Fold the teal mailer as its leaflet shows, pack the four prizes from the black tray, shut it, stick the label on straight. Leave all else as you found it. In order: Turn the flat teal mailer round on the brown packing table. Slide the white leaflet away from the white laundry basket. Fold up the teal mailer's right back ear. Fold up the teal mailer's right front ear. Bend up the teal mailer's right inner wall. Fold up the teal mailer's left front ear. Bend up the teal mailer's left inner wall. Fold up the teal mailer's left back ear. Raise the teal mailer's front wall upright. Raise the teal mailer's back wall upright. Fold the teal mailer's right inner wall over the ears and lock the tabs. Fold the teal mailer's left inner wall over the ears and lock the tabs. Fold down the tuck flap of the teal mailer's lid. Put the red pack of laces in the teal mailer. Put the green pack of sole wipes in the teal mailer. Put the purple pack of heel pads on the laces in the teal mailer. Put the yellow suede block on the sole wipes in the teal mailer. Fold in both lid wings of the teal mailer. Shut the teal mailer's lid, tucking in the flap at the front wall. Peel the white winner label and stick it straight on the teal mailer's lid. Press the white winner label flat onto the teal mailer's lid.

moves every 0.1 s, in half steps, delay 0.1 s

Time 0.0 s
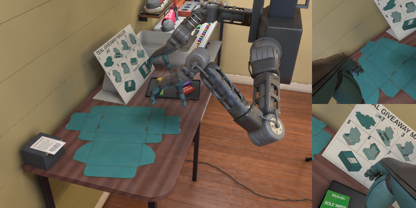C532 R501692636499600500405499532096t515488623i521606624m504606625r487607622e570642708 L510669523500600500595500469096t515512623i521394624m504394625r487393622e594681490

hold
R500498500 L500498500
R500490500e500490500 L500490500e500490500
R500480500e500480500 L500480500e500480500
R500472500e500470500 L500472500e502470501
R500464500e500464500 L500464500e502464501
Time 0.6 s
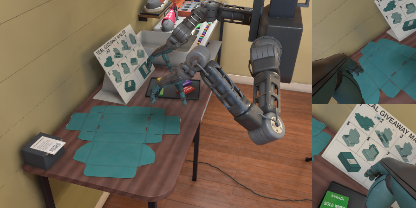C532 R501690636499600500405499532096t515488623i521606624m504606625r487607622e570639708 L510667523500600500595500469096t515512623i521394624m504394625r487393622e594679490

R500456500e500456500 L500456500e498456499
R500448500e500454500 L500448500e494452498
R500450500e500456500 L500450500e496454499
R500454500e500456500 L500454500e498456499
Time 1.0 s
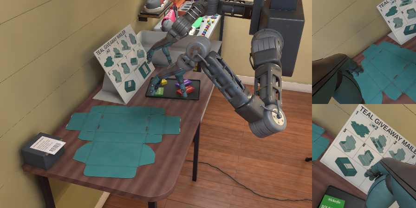C532 R501680636499600500405499532096t515488623i521606624m504606625r487607622e570630709 L510657523500600500595500468096t515512623i521394624m504394625r487393622e594670490

R500458500e500458500 L500458500e500458500
R500458500e500458500 L500458500e500458500
R500462500e500458500 L500462500e502460501
R500460500e500458500 L500460500e500460500
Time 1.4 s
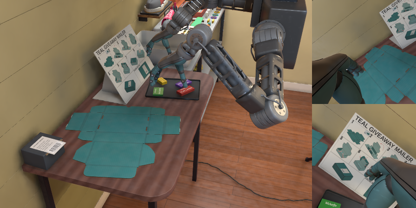C532 R501670636499600500405499532096t515488623i521606624m504606625r487607622e570621709 L510647523500600500595500469096t515512623i521394624m504394625r487393622e593660490

R500460500e500460500 L500460500e500460500
R500458500e500460500 L500458500e500458500
R500456500e500458500 L500458500e500458500
R500458500e500458500 L500460500e500458500
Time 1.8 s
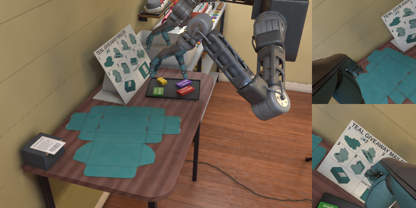C532 R501662636499600500405499532096t515488623i521606624m504606625r487607622e570612709 L510638523500600500595500469096t515512623i521394624m504394625r487393622e593652490

R500462500e500460500 L500462500e502460501
R500462500e500460500 L500460500e500460500
R500462500e500460500 L500462500e500462500
R500460500e500462500 L500460500e500462500
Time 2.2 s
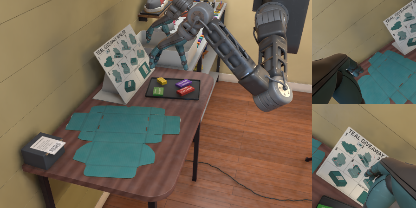C532 R501653636499600500405499532096t515488623i521606624m504606625r487607622e570603709 L510629523500600500595500468096t515512623i521394624m504394625r487393622e594643490

R500460500e500460500 L500460500e500460500
R500460500e500460500 L500460500e500460500
R500460500e500460500 L500460500e500460500
R500460500e500460500 L500460500e500460500
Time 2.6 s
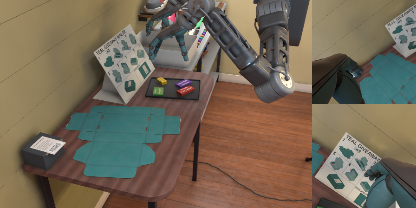C532 R501644636499600500405499532096t515488623i521606624m504606625r487607622e570594709 L510621523500600500595500469096t515512623i521394624m504394625r487393622e594634490

R500460500e500460500 L500460500e500460500
R500462500e500462500 L500462500e500462500
R500464500e500462500 L500464500e500462500
R500468500e500464500 L500468500e502466501
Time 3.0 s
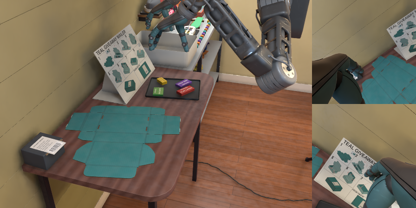C532 R501635636499600500405499532096t515488623i521606624m504606625r487607622e570586709 L510612523500600500595500469096t515512623i521394624m504394625r487393622e593625490

R500474500e500468500 L500474500e506470502
R500484500e500480500 L500484500e506480502
hold
hold
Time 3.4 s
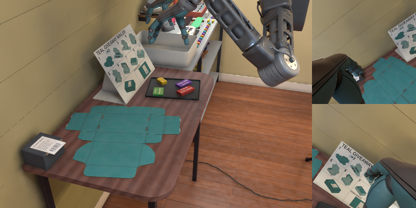C532 R501630636499600500405499532096t515488623i521606624m504606625r487607622e570579709 L510606523500600500595500469096t515512623i521394624m504394625r487393622e594619490

hold
hold
hold
hold
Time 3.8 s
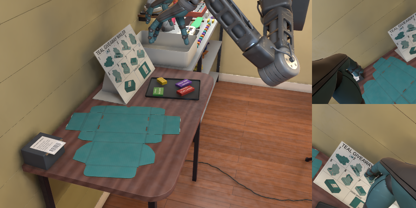C532 R501630636499600500405499532096t515488623i521606624m504606625r487607622e570579709 L510607523500600500595500468096t515512623i521394624m504394625r487393622e594619490

B500505500
B500513500
B500523500
B500532500
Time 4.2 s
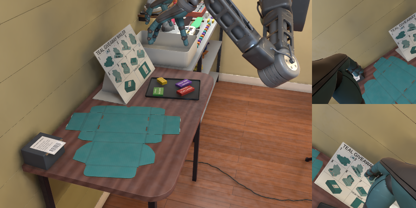C532 R500630633499600500405499532096t515488623i521606624m504606625r487607622e569579706 L509607520500600500595500469096t515512623i521394624m504394625r487393622e594619488

B500539500
B500546501
B500553501
B501559500
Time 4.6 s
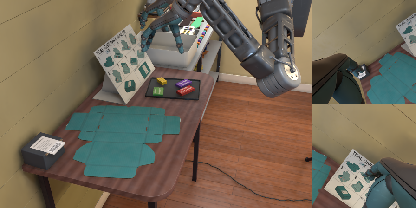C532 R494630616499600500405499531096t515488623i521606624m504606625r487607622e564579691 L504607502500600500595500469096t515512623i521394624m504394625r487393622e589619472

B501563500
B500566501
B500568501
B501569500
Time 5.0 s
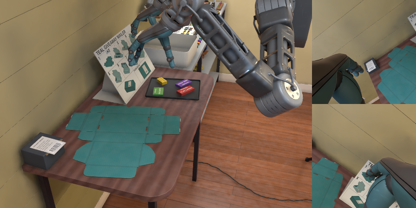C532 R486630592499600500405499531096t515488623i521606624m504606625r487607622e555579665 L496606479500600500595500469096t515512623i521394624m504394625r487393622e580619447

B501569500
B500568501
B500566501
B501563500
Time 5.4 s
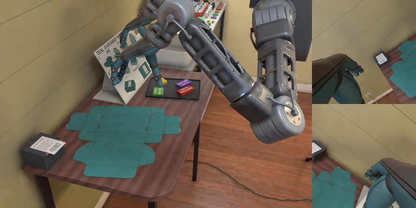C532 R476630560499600500405499531096t515488623i521606624m504606625r487607622e546579636 L486606447500600500595500469096t515512623i521394624m504394625r487393622e571619418

B501558500
R500500500 B500552501
B500546501
B500539500
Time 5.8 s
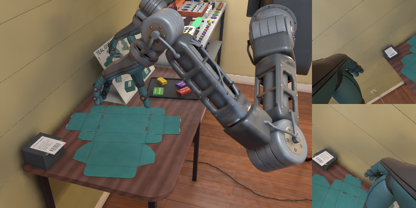C532 R468630536499600500405499531096t515488623i521606624m504606625r487607622e537579612 L478606423500600500595500469096t515512623i521394624m504394625r487393622e563619393

B500531500
B501522500
B501513500
hold
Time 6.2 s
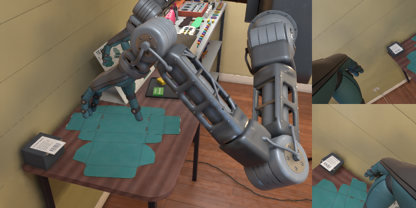C532 R464630524499600500405499531096t515488623i521606624m504606625r487607622e533579598 L474606411500600500595500469096t515512623i521394624m504394625r487393622e559619380

hold
hold
hold
hold
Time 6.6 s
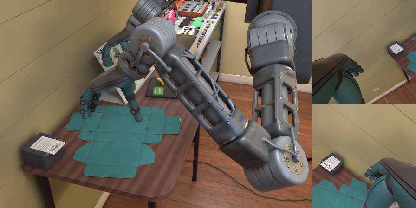C532 R464630524499600500405499531096t515488623i521606624m504606625r487607622e533579597 L474606411500600500595500469096t515512623i521394624m504394625r487393622e558619379

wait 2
R501502498498500499500
R504506493495500496500
R509510484488500492500
R514514475480500490500e501512504
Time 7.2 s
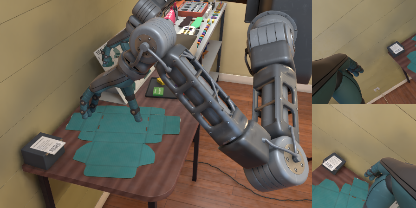C532 R465631523501600497405502531096t515488623i521606624m504606625r487607622e532580597 L474606411500600500595500469096t515512623i521394624m504394625r487393622e558619379

R518516468475502486500e501510504 Le503498499
R523518461470502482500e501516504
R528518452463504478500e500522506
R530512446455506475500e503526509
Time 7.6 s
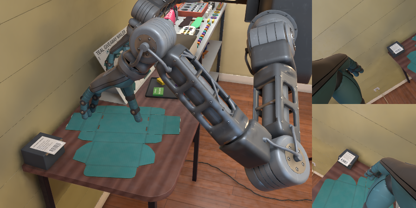C532 R469634514512597477406519530096t515488623i521606624m504606625r487607622e533583598 L474606411500600500595500469096t515512623i521394624m504394625r487393622e559618379

R534508439450508472500e505534510
R533496435445512468500e504532508 Le497502501
R534488431440514464500e504532508
R531474434435518459500e507540511
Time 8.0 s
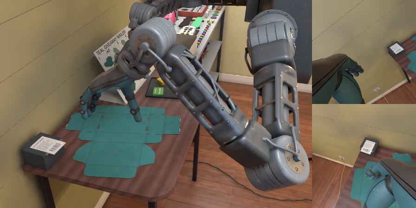C532 R477634499528576441416549523096t515488623i521606624m504606625r487607622e533589599 L474607411500600500595500469096t515512623i521394624m504394625r487393622e559618379

R524456436432522456500e510544509
R512444443429526452500e512546510
R499432456426530447500e513546511
R482424471426534443500e515548511
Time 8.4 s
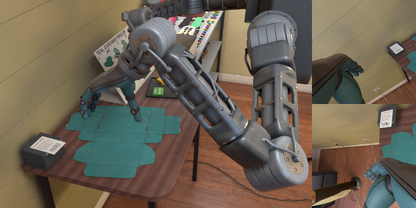C532 R481622484531524408440580501096t515488623i521606624m504606625r487607622e535598601 L474606411500600500595500469096t515512623i521394624m504394625r487393622e558619379

R464420489424538440500e518550510
R446422510424542436500e522554511
R430430535423544432500e524552512
R414446559423544425500e526554510
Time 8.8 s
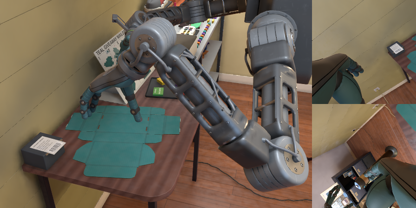C532 R471603484499461408475589462096t515488623i521606624m504606625r487607622e539608603 L474606411500600500595500469096t515512623i521394624m504394625r487393622e558619379

R401468582424546421500e529554509
R395498599427548420500e531552508
R397528612429548419500e533552508
R406558624430548415500e535550509
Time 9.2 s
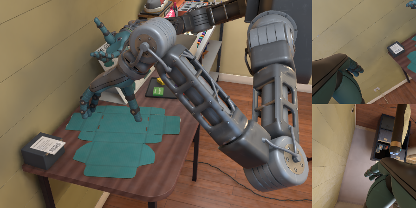C532 R447597505441436451499561421096t515488623i521606624m504606625r487607622e545619605 L474606411500600500595500469096t515512623i521394624m504394625r487393622e558619379

R417588629433546414500
R435614626435544414500
R458638619437544415500e539546504
R483652606440542416500e539546502
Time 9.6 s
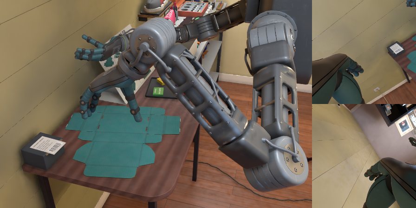C532 R430620535403477504492515401096t515488623i521606624m504606625r487607622e552629607 L474606411500600500595500469096t515512623i521394624m504394625r487393622e558619379

R505660592442538417500e539540502
R525662579444536417500e539536502
R545662569444536417500e537532501
R561660559442538417500e537530503
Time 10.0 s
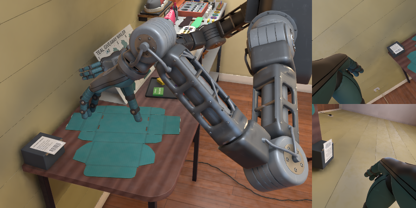C532 R433657555415544527463485408096t515488623i521606624m504606625r487607622e561638608 L474606411500600500595500469096t515512623i521394624m504394625r487393622e558619379

R566642557441544421500e531524501
R558612550448546431500e521516500
R541580542458544447500e511508499
R528556538468540461500e504504499
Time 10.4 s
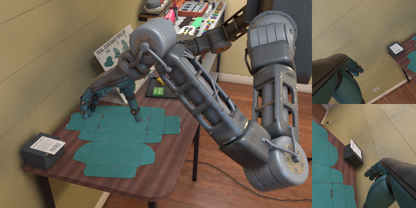C532 R448687566460590518427481435096t515488623i521606624m504606625r487607622e567643608 L474606411500600500595500469096t515512623i521394624m504394625r487393622e558619379

R521542534476536469500e503502499
R516534530479534474500e501500498
R513526525482530478500
R512522523486526483500
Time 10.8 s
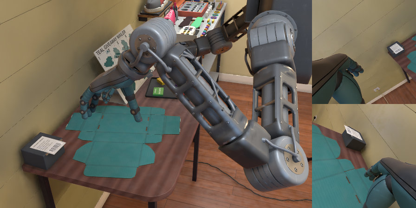C532 R454697573485599507409489460096t515488623i521606624m504606625r487607622e568643608 L474606411500600500595500469096t515512623i521394624m504394625r487393622e558619379

R509518518490522486500e499500502
R508516513491516489500
R503508511494512492500
R503506505497508495500
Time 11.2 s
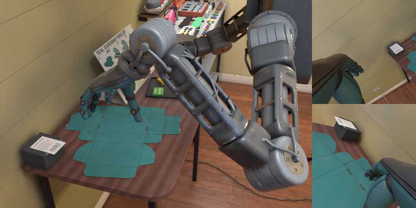C532 R456700576495600500403495475096t515488623i521606624m504606625r487607622e568644608 L474606411500600500595500469096t515512623i521394624m504394625r487393622e558619379

hold
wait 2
Lt500502500i500497499m500499500
Lt500508496i500490495m500494497r500497499
Lt500516491i500484490m500490493r500492495
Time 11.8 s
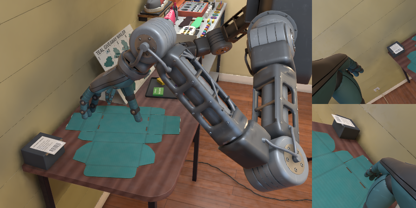C532 R456701576497600499403497478096t515488623i521606624m504606625r487607622e568644607 L474606411500600500595500469096t515513623i521394624m504394625r487393622e558619379

Lt503520487i500480486m500482487r500482488
Lt500516487m500482486r500481486
R502500501 Lt501509492i500491492
Lt498504496i500497496m500494495r500493493
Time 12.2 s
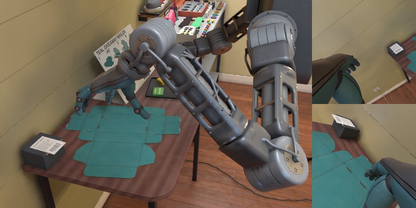C532 R456701576497600499403497478096t515488623i521606624m504606625r487607622e568644607 L474606411500600500595500469096t517533610i521374611m504376613r487377611e558619379

Lt499501498r500497497
Li500499499
Rt500498500i500503499m500501500
Rt500492496i500510495m500506497r500503499
Rt499485491i500518489m500513492r500510495
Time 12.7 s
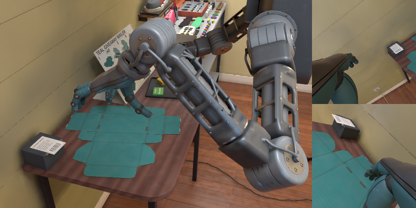C532 R457701576497600499403497478096t515487623i521606624m504606625r487607622e568644607 L474606411500600500595500469096t515536606i521370607m504370608r487370605e558619379

Rt501481487i500519487m500520486r500516489
Rt500484488i500517486m500514489r500517487
Ri500505493m500511491r500511491
Rt497496496i500504495r500509493
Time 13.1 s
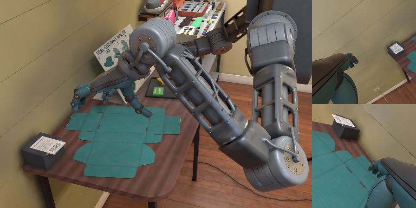C532 R457701576497600499403497478096t515468610i521626612m504625613r487622612e568644607 L474606411500600500595500469096t515536606i521370607m504370608r487370605e558619379

Rt499498498r500505496
Rt501499499m500501499
R497502501i500501499 L500520525
R497506503 L500546561
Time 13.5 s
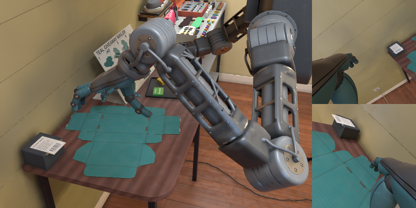C532 R457701576497600499403497478096t514464607i521629608m504630609r487631605e568644607 L474606411500600500595500469096t515536606i521370607m504370608r487370605e558619379

R496510507 L500564580
R496510507 L499566584501502503500
R494508505 L499566584
R494510505 L501566584e503494497
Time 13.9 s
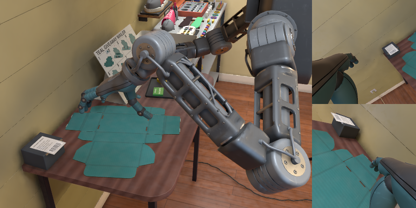C532 R456703578497600499403497478096t515464607i521630607m504630608r487631605e568644607 L474618426499600500595500469096t515536606i521370607m504370608r487370605e561622380

R495510503 L501564584500502500500
R495510503 L501564584
R496510505 L499564584
R496508505 L499564584502502501500
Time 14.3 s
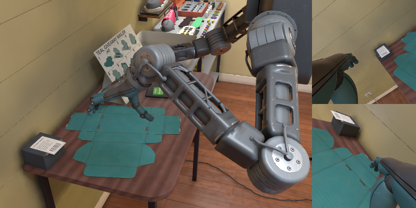C532 R455705578497600499403497478096t515464607i521630607m504630608r487631605e567644606 L474633444500600499595500468096t515536606i521370607m504370608r487370605e559619379

R497508503 L499560575
R497508503 L500550567501502503500e451454495
R497508501 L500546561e449466503
R497508501 L500550559502500501500e460524521
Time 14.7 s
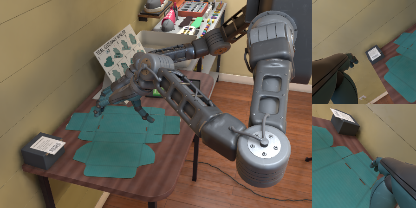C532 R454706579497600499403497477096t515464607i521630607m504630608r487631605e566644605 L474644459499600500595501467096t515536606i521370607m504370608r487370605e549611378

R499508504 L500554565e467576544
R499510504 L501558576e471596558
R497510503 L502562580500502500500
R497510501 L501566582
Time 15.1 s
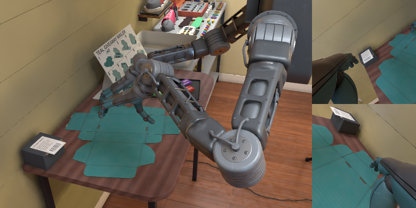C532 R454709580497600500403497478096t515464607i521630607m504630608r487631605e565643604 L474657475498600500595502468096t515536606i521370607m504370608r487370605e541622386

R499510502 L502566587502502501500
R499512502 L503566585
R499514502 L501566582499502502500
R497512501 L499566584
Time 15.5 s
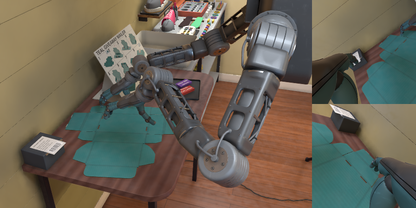C532 R453711580497600499403497478096t515464607i521630607m504630608r487631605e565644603 L475671493498600501594502466096t515536606i521370607m504370608r487370605e538640403

R497510501 L501566584
R499512502 L501566582502502501500
R500512500 L501566582
R500512500 L501566582
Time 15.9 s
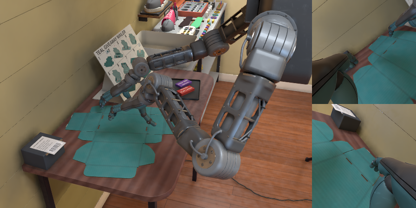C532 R453713581497600499403497477096t515464607i521630607m504630608r487631605e564644602 L475684509498600500594502466096t515536606i521370607m504370608r487370605e537651419

R497510501 L501564584
R500512500 L501566582
R500512500 L501570578501502503500e497514570
R502512501 L500578565e498508560
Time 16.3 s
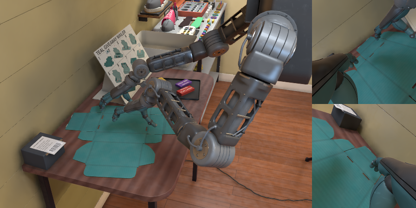C532 R453716581497600499403496477096t515464607i521630607m504630608r487631605e563644601 L475700530498600501594502465096t515536606i521370607m504370608r487370605e537657437

R500510500 L500588546
R500516500 L502584528
R500528500 L503562509500502500500
R499534497 L500542500
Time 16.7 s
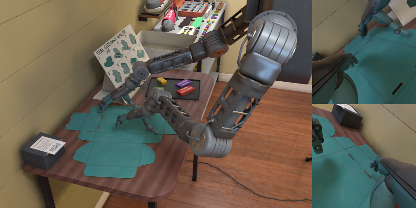C532 R453719581497600500403497477096t515464607i521630607m504630608r487631605e563644600 L475718541497600501593503465096t515536606i521370607m504370608r487370605e538658448

R499534497 L499534497
R500528500 L500528500
hold
L503510497t501499502
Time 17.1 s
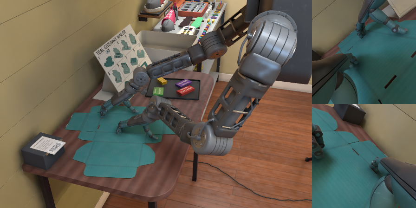C532 R452725581497600499403497477096t515463606i521630607m504630608r487631605e560644596 L475725541497600501593503464096t514537605i521370607m504370608r487370605e539659451

Rt499501501
Lt502499502
Rt498501501
L501506496t502498502m501501501
R519506485499502502500t498502501 L505504477501502503500t503498503m501501502
R554506456499508502500 L514506437501506503500
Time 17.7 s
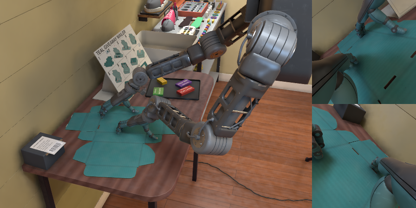C532 R452725581498600500403498478096t516463605i521630607m504630608r487631605e560643596 L475725541498600501593502464096t514537605i521370607m504369607r487370605e539659451

R583508430497512501500 L520506404499510502500m500500501e513492399
R590508420497514501500t502501502 L519508393499514502500t497498502m500500499e509484392
R585506424499514502500t504501502 L512506403501514503500t497499500m499501500e508478402
R583504430499514502500t506501502 L509504413500514500500t496499500m499501500
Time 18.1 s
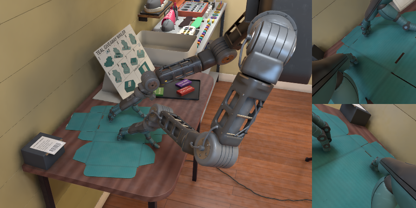C532 R465726569497600499401497484096t510464605i521630607m504630608r487631605e574652597 L477725525497600502590503457096t519536607i521370607m505369608r487370605e540657433

R581506431499516502500t507501502 L506504420500514500500t495499501
R574506431499516502500t507501502 L500504429500514500500t496499501
R570506432499516502500t507501502e560526464 L495504437500514500500
R566506437499516502500t507501501 L492504447499514502500
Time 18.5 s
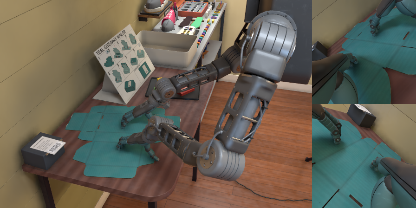C532 R481725554497600500400497494096t512464606i521630607m504630608r487631605e589660591 L477725509498600502586503448096t516536606i521370607m504369608r487370605e540651418

R563506440499516502500t507501501 L489504455499514502500
R559506441499516502500 L487504462500514500500
R553506445499516502500 L484504472500514500500
R545504451501514503500t500501501 L481504481500514500500
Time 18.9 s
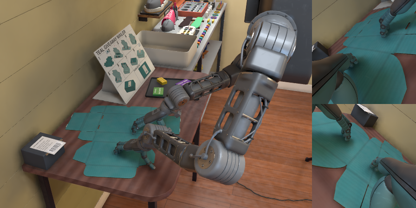C532 R493726541497600500400497505096t518464607i521630607m504631608r487631605e599664583 L475725501498600502580503440096t515536606i521370607m504369608r487370605e537645410

R540502458501514503500 L477504493500514500500
R535502461499514502500t499501501 L477504501501514503500t498499500
R530502465500514500500t499501501 L476504511501514503500m499501501
R526502470500516500500 L472504521500514500500m500501501
